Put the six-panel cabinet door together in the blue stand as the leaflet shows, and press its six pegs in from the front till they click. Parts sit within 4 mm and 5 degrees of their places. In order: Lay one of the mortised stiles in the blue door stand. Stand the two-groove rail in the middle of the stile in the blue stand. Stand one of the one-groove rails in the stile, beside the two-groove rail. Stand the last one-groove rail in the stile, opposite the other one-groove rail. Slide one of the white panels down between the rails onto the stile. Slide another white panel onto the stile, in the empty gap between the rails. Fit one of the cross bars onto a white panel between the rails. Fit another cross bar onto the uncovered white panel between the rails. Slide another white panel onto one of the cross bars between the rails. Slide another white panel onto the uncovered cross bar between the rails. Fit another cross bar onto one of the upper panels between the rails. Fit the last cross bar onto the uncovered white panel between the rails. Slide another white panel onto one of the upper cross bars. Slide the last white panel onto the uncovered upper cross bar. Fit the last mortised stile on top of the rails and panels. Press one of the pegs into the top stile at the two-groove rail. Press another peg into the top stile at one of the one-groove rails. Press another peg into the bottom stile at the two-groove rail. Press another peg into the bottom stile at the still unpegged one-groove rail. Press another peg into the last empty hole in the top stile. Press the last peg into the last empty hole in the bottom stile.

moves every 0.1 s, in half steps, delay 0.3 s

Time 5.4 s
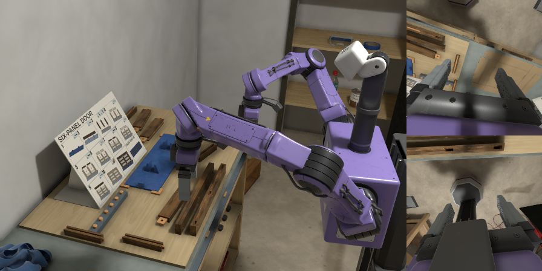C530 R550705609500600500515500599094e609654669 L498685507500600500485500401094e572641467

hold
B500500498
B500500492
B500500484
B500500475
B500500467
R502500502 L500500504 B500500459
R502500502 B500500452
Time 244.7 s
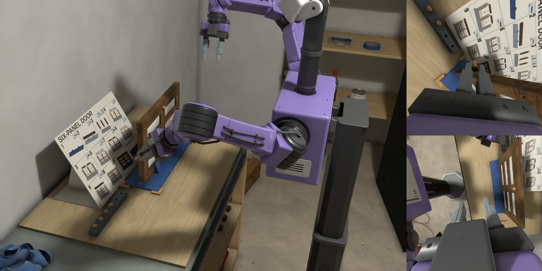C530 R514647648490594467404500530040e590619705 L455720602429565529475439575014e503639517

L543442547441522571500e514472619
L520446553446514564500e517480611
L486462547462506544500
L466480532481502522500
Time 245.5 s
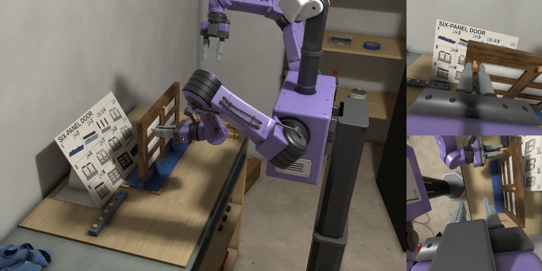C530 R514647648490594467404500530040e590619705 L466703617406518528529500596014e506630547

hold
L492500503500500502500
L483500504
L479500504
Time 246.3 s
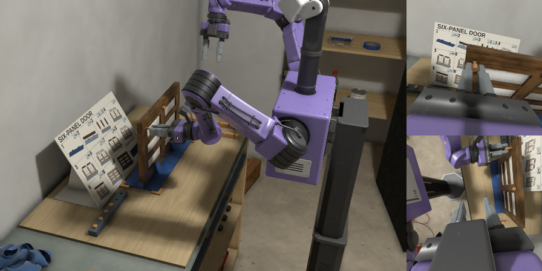C530 R514647648490594467404500530040e590619705 L461703618406517528529500596014e506630547

L487500505
L487500505
L487500505500502498500e497504494
L485500504498502496500e497502492
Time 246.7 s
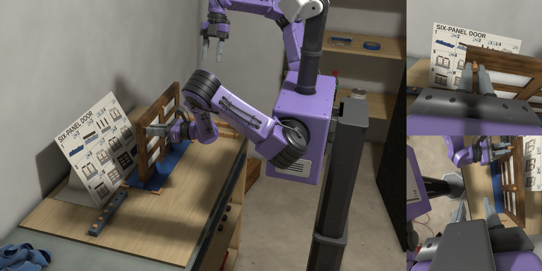C530 R514647648490594467404500530040e590619705 L459703619406517528529500596014e506631548

L483500506499500494500
L479500506499500494500
L479500506
L481500506498500496500
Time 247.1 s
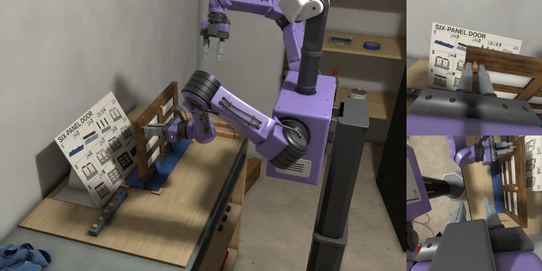C530 R514647648489594467404500530040e590619705 L457703619406518529529500596014e506631547

L481500506
L479500508
L477502507
hold
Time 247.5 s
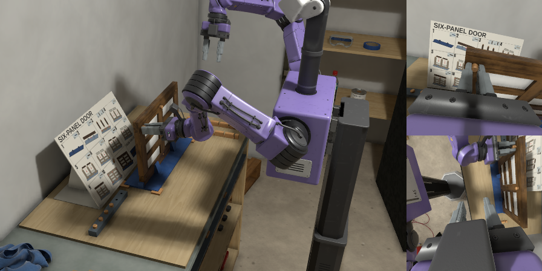C530 R515647647489594467404500530040e590618705 L455703620407521529529500596014e506630547

hold
L496502502
L504502498
L511502495502500502500
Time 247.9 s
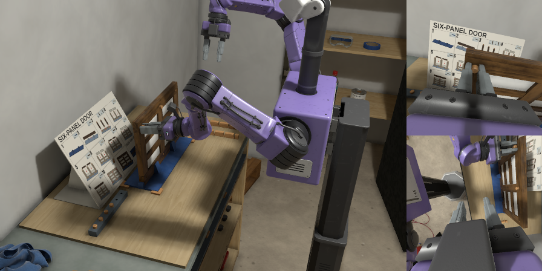C530 R515646647489594467404499530040e590618705 L453703620407522528529500596014e506630547

L515502496502500504500
L519502494501500506500
L519500494501500506500
L515500496
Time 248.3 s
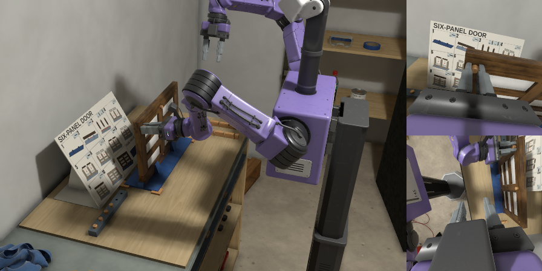C530 R514647648490594467404500530040e590618705 L454703620406521529529500596014e506630547

L506500499
Le497506496
hold
hold
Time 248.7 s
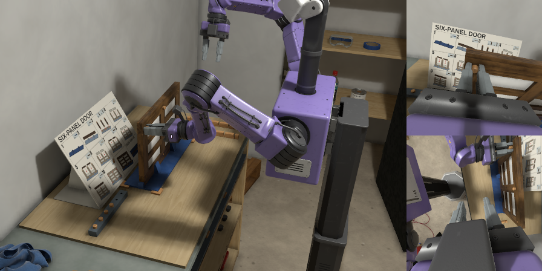C530 R514647648490594467404500530040e590618705 L457703619406517529529500596014e506631548

L500500500500500500510
hold
L500500500
hold
